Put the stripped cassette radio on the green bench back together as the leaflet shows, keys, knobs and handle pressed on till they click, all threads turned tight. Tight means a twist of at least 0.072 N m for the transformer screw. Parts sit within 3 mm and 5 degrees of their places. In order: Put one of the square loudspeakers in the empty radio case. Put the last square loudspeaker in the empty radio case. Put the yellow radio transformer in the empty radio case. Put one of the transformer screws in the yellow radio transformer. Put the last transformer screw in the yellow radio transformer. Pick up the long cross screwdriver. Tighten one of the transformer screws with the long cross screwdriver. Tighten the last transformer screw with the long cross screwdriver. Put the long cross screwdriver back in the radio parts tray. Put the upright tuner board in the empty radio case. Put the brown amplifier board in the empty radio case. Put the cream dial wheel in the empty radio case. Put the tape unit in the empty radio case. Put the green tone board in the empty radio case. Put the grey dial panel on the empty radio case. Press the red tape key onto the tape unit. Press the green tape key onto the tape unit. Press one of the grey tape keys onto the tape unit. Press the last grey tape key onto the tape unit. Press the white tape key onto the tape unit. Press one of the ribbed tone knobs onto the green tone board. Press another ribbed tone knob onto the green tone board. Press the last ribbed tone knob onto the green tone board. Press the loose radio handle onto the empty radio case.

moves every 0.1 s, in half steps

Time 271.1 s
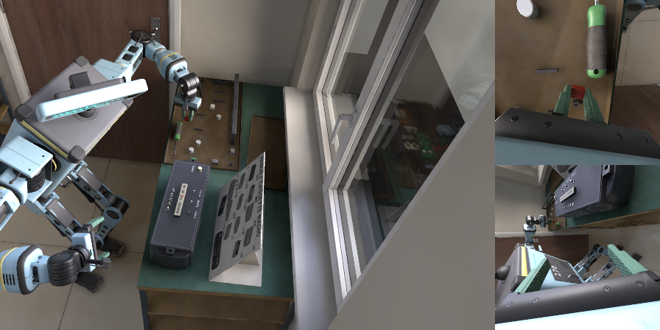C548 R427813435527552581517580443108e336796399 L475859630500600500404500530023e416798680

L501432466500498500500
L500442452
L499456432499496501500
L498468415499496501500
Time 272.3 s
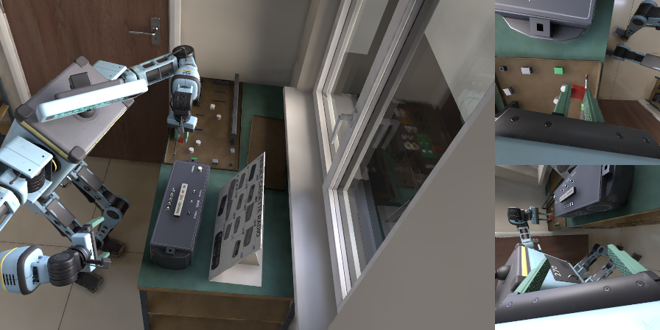C548 R427813435527552581517580442108e336797399 L473838570500600500402500520023e471791647

L497484380500494500500
L497486380499494499500e554480382
L497484380499496499500e538474379
L498482383499496499500
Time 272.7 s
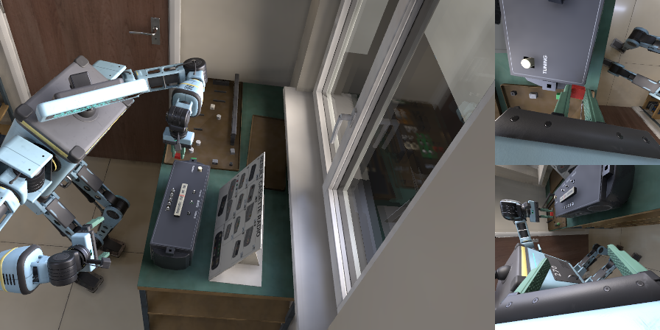C548 R427813435527552581517580442108e336796399 L473834544500600501401500516023e483786620

L496484381499494499500
L498484383497494500500
L498486394497496500500
L499488408499496499500
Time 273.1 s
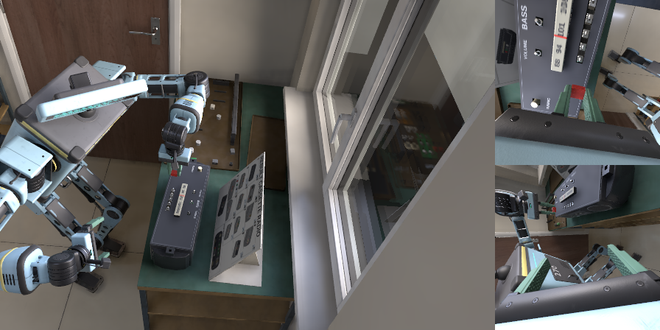C548 R427813435527552581517580442108e336796399 L472831519500600500401500512023e486784594

L499494432
L500502457499498499500
L502512480
L501518493
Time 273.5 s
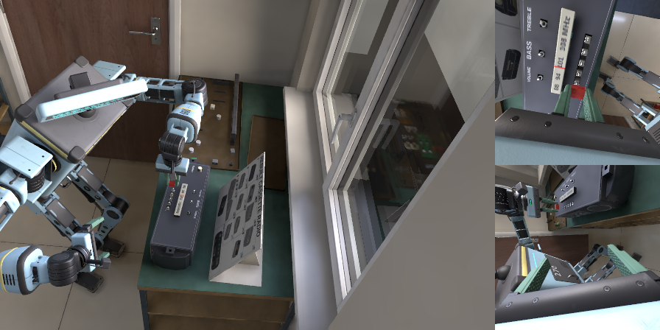C548 R427813435527552581517580443108e336796399 L472831508501600500401501510023e485784584

L501514499
hold
hold
L500500500
Le499492501
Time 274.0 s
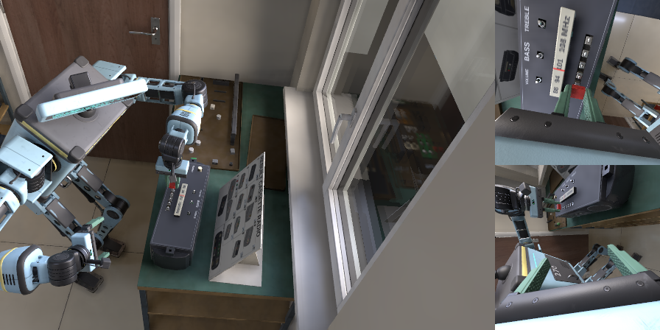C548 R427813435527552581517580443108e336796399 L472833508501600500401501510023e485785584

hold
hold
hold
L501502501
L501506501
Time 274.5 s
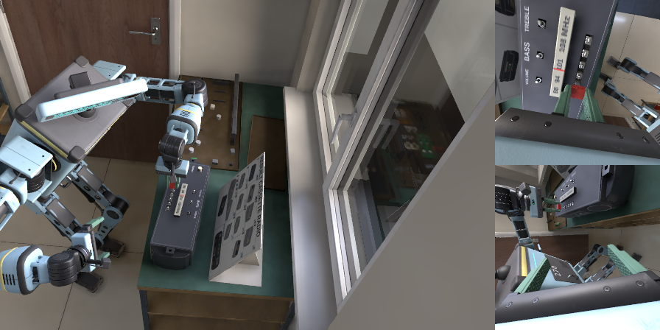C548 R427813435527552581517580443108e336796399 L472833508501600500401501510023e485784584

L501510501501500501500
L501510501
L500510500
L500508500
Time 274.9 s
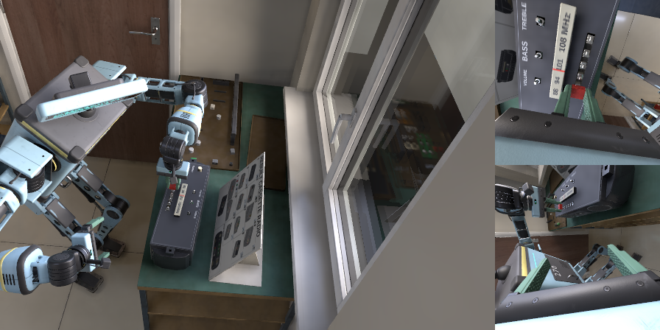C548 R427813435527552581517580443108e336796399 L472835508500600500401500510023e485785584

L500508500
L500506500499500501500
L500506500
L500506500
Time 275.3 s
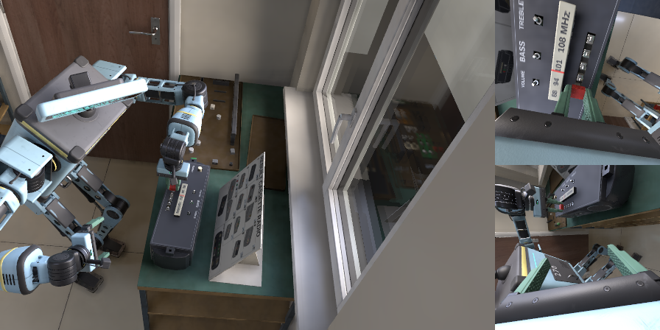C548 R427813435527552581517580443108e336796399 L472837508499600500401499510023e485786584

L500506500
hold
hold
hold
L500504500
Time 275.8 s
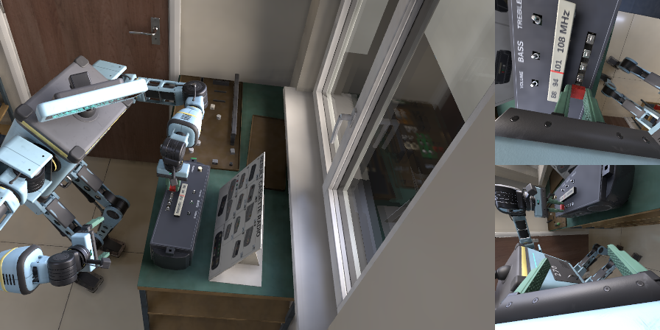C548 R427813435527552581517580443108e336796399 L472838508499600500401499510023e485786584

L500508500
L500512500
L500510500
L500512500
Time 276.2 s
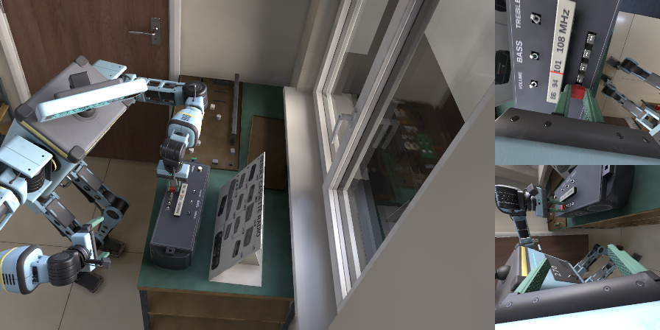C548 R427813435527552581517580443108e336796399 L472838508500600500401500510023e485787584

L500510500
L500504500
L500500500
hold
L500498500
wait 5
L500498500
hold
hold
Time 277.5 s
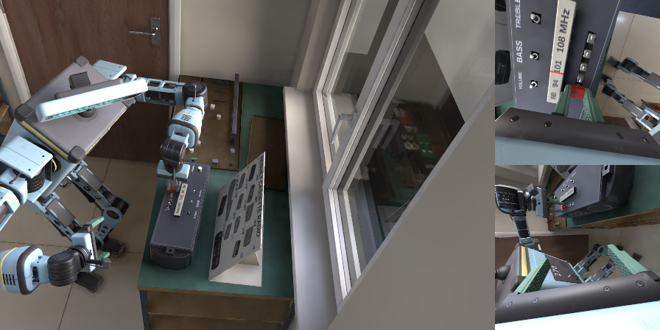C548 R427813435527552581517580443108e336796399 L472839508499600500401499510023e485787584

L500498500500500500510
L500498500500500500508
hold
hold
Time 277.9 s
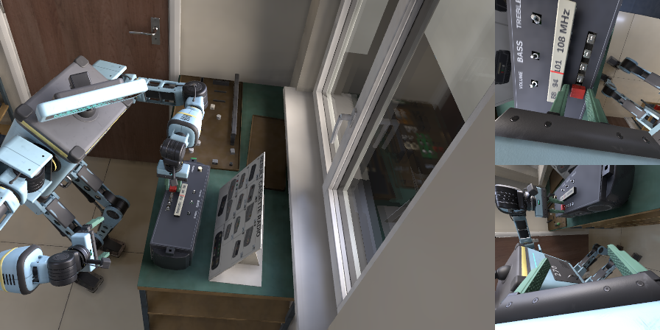C548 R427813435527552581517580443108e336796399 L472838508499600500401499510031e485787584

L501492501
L502476504
L502466510
L504466520
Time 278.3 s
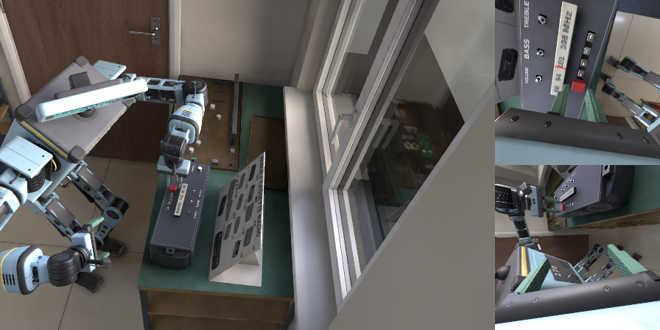C548 R427813435527552581517580443108e336796399 L472834509500600500401500510031e485785585

L508472534500500500503
L511484548500498500500
L516498566500498500504
L521510588501498501500
